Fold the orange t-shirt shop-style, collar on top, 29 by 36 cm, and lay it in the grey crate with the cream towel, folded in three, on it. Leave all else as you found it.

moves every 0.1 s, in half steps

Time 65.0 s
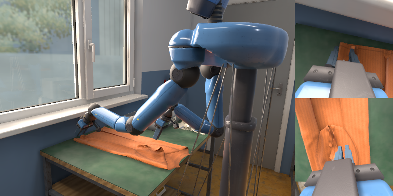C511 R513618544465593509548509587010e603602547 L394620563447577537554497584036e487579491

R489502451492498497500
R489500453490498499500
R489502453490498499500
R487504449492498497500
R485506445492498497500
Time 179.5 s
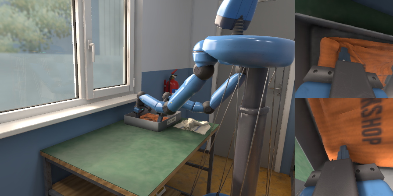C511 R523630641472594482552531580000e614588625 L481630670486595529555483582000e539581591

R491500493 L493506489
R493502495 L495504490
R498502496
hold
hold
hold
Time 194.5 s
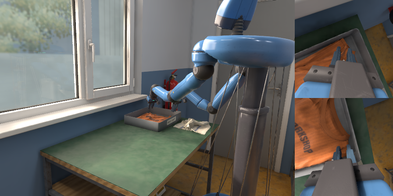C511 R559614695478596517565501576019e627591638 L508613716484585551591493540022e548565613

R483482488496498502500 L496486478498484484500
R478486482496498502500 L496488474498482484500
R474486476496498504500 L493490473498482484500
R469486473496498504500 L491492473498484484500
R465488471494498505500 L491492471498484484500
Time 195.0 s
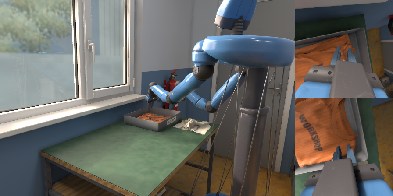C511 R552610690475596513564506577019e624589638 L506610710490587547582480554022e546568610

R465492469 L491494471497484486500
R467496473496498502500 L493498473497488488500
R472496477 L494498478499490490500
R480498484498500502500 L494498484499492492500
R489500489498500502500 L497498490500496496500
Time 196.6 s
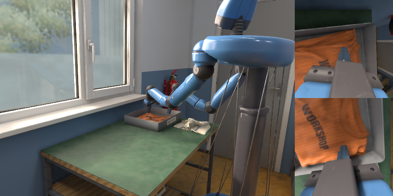C511 R548617681479597512561504579000e622590634 L505617702496587549579472555000e545575603

R516540502507496489500 L504538498507512505500
R517538506507496491500 L509538505507510505500
R517534514507498491500 L513536513506510503500
R520526522509498491500 L518524524506510503500
R521518526509498493500 L523516532506510503500
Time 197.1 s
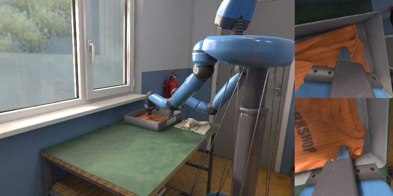C511 R552627685487598518558492581000e625592633 L508627705498584555585473544000e546576602

R521510526508500495500 L526508536506510503500
R519504526506500495500 L526504536506510501500
R519502528504500496500 L524500536506508501500
R517502529504500498500 L524500536504506502500
R517502527504500498500 L524500536504506504500
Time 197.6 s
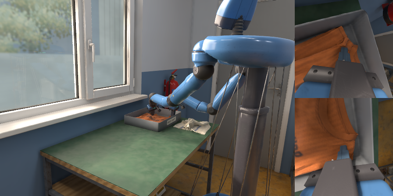C511 R557629692491597523558486580000e626592634 L515628715501581559589472536000e547570608

R519502526504502498500 L526500536506506503500
R517502529504500498500 L528500536506504501500
R514500525504500498500 L525496534506502501500
R510484517504500500500 L518484522
R505468510504500504500 L511470511
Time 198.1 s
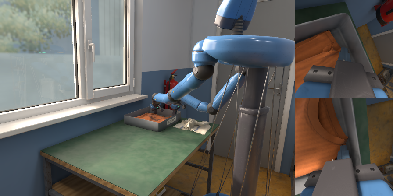C511 R562628699493596526558483580000e627592636 L521627724502578563591473531000e549563614

R500458502503498506500 L506460503
R498458498503498506500 L504458498
R495460494501500506500 L499460492498498498500
R491462491499500506500 L495462486496494498500
R487464485497500508500 L492464481494492499500
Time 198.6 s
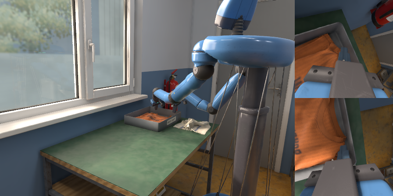C511 R561617698487595527558485580000e627591637 L522616723501579562590473534000e550567612

R484466479495500509500 L490466475492490497500
R482470476493500511500 L487468473489488495500
R480474476491502511500 L485472471489486495500
R482480476491502509500 L487478471491488495500
R484484477493500507500 L488482475492490497500
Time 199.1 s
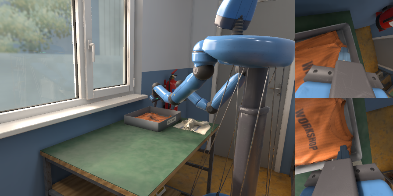C511 R556609692478595521560496580000e625590637 L518608715498584555584472546000e550570610

R489490485495500507500 L492488483494492497500
R493494491 L495492488496494496500
L497496494
R500498498498500500500
hold
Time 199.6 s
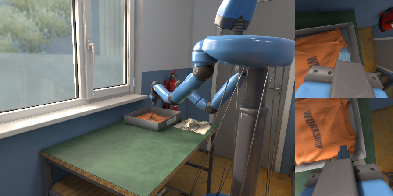C511 R554608690476595519560500580000e624590637 L517606712497586551582472551000e549570610

hold
R495500492498500500500 L493500493500498500500
R490502483496498502500 L487502485498494500500
R483502471494496503500 L478504476496488498500
R476502462490496503500 L471504471496484496500
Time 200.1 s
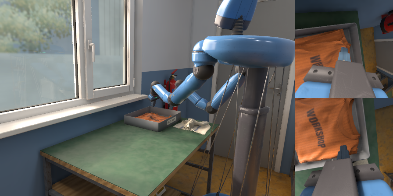C511 R552608686474595515559503581000e624590636 L514607710495587550579473555000e549571608

R470504455488496503500 L464506463496484496500
R467506451488496503500 L460508458494482497500
R467508449488496503500 L460510456494482497500
R467510449486496503500 L462510457494482499500
R467510447486496503500 L462512455492484499500
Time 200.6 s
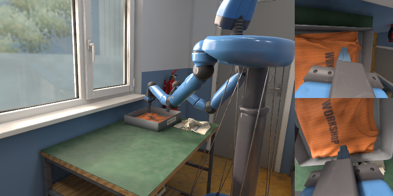C511 R543610673471596503555514582000e621590634 L503609698490589544568474569000e546575604

R467510449488496503500 L462512455494486497500
R469510449490496501500 L461514454494490497500
R469510449490498501500 L463514453494492499500
R467510449490500501500 L463512453492492499500
R467512449490498499500 L463512451492492499500
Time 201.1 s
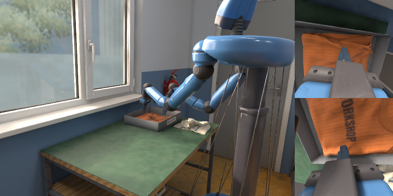C511 R534613659470595493554523581000e617588630 L492613686487592537560477577000e542577599

R469512449490498499500 L465514451492492501500
R469512449490498501500 L465516453492494501500
R471516453490498499500 L465518453492494501500
R471520455492498499500 L470524457492494501500
R474530460494500501500 L476534464
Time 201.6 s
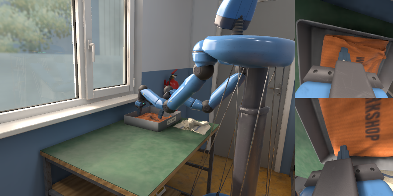C511 R525618645472594484552530580000e613586627 L483618673485594529555483582000e539580594

R481540468 L481544474496498500500
R490544481 L488544483
R495542490 L495540492
R498530498 L500530498
R500520500 L502520500
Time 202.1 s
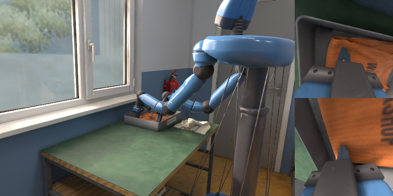C511 R522629640471594482552531579000e613587625 L480629669485595528554485583000e539582591

R500510500 L500512500
hold
hold
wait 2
L500506498
R500504498498500500500 L500506496498500500500
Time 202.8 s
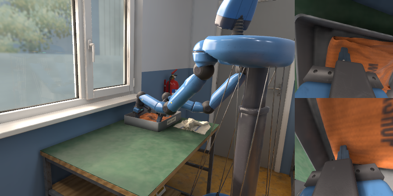C511 R522630640471594482552531579000e613587625 L480630669484595528554485583000e539582591

R497504494496500502500 L497508492496500500500
R495502492494500503500 L495508490494500501500
R493502489494500503500 L493508487494500503500
R489502487494500503500 L490508485494500503500
R489502485494500505500 L490508483492500503500
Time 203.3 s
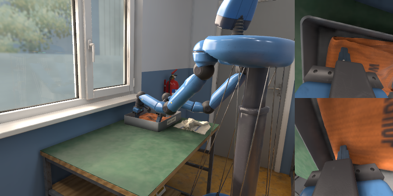C511 R520629638468592478551536578000e613587625 L478630666483596523554490583000e539582591

R490502485494500505500 L490508485492500503500
R491504487 L492506485494500503500
R491504487496500502500 L492508485496500502500
R491502487 L490508485496500502500
R493502489498500502500 L493508487
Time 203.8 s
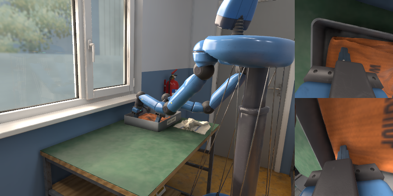C511 R518629634466591475550540577000e613587624 L476630663480596520555494583000e539582590

R493502493 L495508490
R495504494 L495508492
hold
hold
hold
R498496498500500502500 L500498498
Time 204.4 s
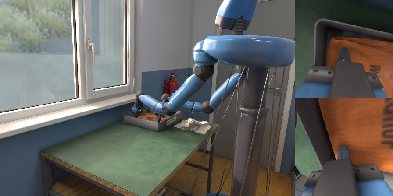C511 R517629634465590475550540577000e613587624 L476630662480596520555494584000e539582589

R500486498 L500490498
R500472500502502502500 L500476500502500500500
R502460502502502504500 L502460504506500499500
R507454509504502504500 L507450509510502499500
R514456519506504503500 L511452515512502499500
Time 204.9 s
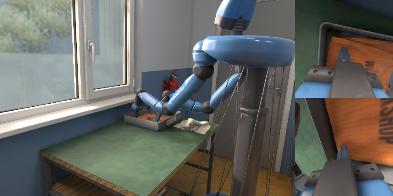C511 R518621634462590478550540577000e614588624 L476622662481595524555491583000e539583589

R510472515506502501500 L507472513508502499500
R503492506502500500500 L503492506
hold
hold
hold
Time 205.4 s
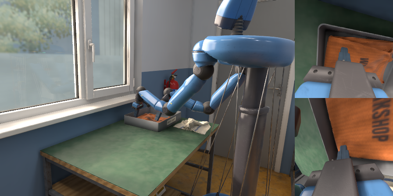C511 R519618637462590480551539577000e614588624 L477619664481594527556487582000e539583589

hold
R514488519506500499538 L511488515508504497538
R526478540512502497500 L523478532514506497500
R531478549514502497500 L528476539514508499500
R531484551514502497500 L528480541512510499500
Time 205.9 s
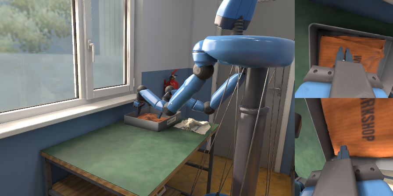C511 R523614643463592487552532579000e615589625 L481615670484592535559480579016e540583590

R531490551514502495500 L528484543510510499500
R531492551512500495500 L528490543508510499500
R531496551512500495500 L528494543506512501500
R533500551512502495500 L528496543504512504500
R533500551510502495500 L529496545504512504500
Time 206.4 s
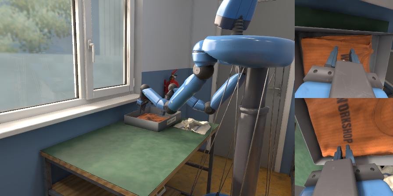C511 R532613658467594498554521582022e618590628 L489613682488590543567476570038e542581594

R531500553510502495500 L529496545505512506500
R531500551510504495500 L529498545503514506500
R531500553508504495500 L527498546503514506500
R531500553508504495500 L527498548503514506500
R529500551508506495500 L527500546501514506500
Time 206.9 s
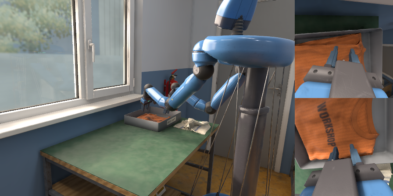C511 R541613673471596506557512581038e621590632 L497612695489588547576478561038e544577600

R526500544506506497500 L524498542501514508500
R522500538506504497500 L519498534501512508500
R517500529 L514498525501510506500
R510498517502502498500 L510498515500506502500
R505498510 L505498508
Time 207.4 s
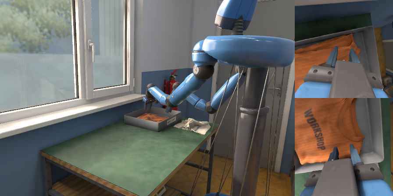C511 R546613682474596511560507580038e622590635 L502612704489587548583482552038e545572605

hold
L502500500
hold
hold
hold
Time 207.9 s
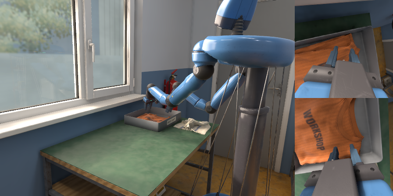C511 R547613682474596511560507579038e622590635 L502612704489587548583482552038e545572606

R504500502502500500493 L500500504500504504493
R509502505502502498500 L503502510501506506500
R513504509502504498500 L508504515501510508500
R517506512502504496500 L510508521501514510500
R521512514504504496500 L512514525503516514500
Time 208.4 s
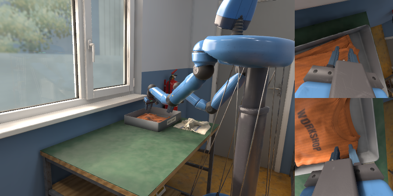C511 R550614685477596514563504578031e623590635 L504614708487586550589488544031e546571607

R522514516504506496500 L513516529503518514500
R522518518502506496500 L513518529503518514500
R522520516502506496500 L511520527505518514500
R519524514502506496500 L510526523505518514500
R515528513502504496500 L508528519505516512500
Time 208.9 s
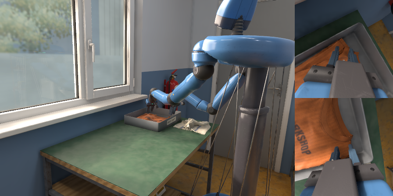C511 R555620689481597516567500574031e626592635 L507620716485582555596499528031e548569610

R513532509500502496500 L506528516505514510500
R511532507498502498500 L503528512505512508500
R507530505498502498500 L503526508504508504500
R504526504 L500522504504506502500
R502518500500502500500 L500516500502504502500
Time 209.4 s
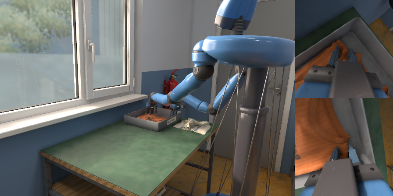C511 R557629691484597515568500573031e628593635 L507627718486579560598503519031e547567611

R500512500 L500510500
R500506500 L502504500
hold
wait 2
R500500498500500500469 L500500500500500500490
R498500496 L500500498500500500490
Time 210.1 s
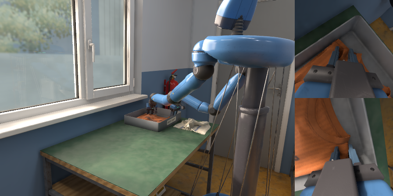C511 R557630691483597516568500573031e629593634 L507628718486579560598503519031e547567611

R497500494 L500500498500500500490
R497500494500500498500 L500500498
R498500496
R498500498 L500500498500500500490
L500500500500500500490
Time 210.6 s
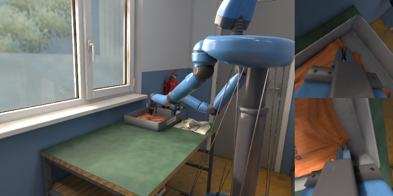C511 R557630689484598515568500573003e628593634 L507628718486579560598503519011e547567611

L500500500500500500494
L500498500500500500494
L500500500500500500494
hold
hold
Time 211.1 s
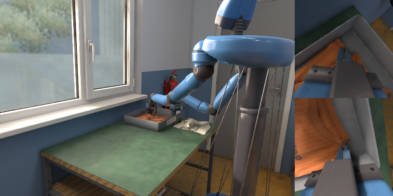C511 R557630689484598515568500573003e628593634 L507628718486579560598503519005e547567611

hold
hold
L500498500500500500490
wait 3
R500496500502498502500 L500494500
R500488498502498504500 L500488498
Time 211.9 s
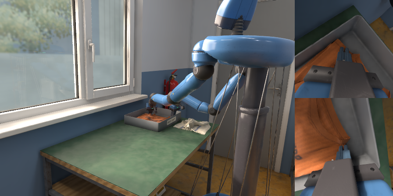C511 R557629690483597516568500573003e628593634 L507628718486579560598503519004e547568611

R498478496505498508500 L500478496
R498470496507496509500 L498470496
R497464494509496509500 L495464494
R495460492509498509500 L495462490
R491460489507498507500 L493460489
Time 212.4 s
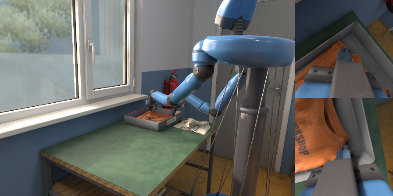C511 R556621688475594522566500575003e630595632 L507620716486579560598503519004e548570608

R490462485505498506500 L491462487
R490462483505500506500 L489464485
R490462485505500506500 L489464485
R493460491505500508500 L491460491
R498460496505500508500 L496460498
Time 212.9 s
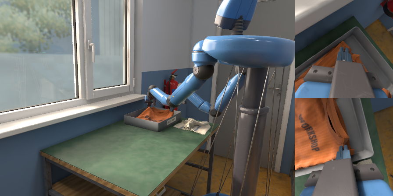C511 R553610685469592526565500576003e629595630 L504609713486579560598503519004e547572606

R505466506505500506500 L499464512
R512476517 L504476522502500502500
R517494527 L511494529504500502500
R521510528 L513510533506500501500
R521522526498500496500 L513522531506500501500
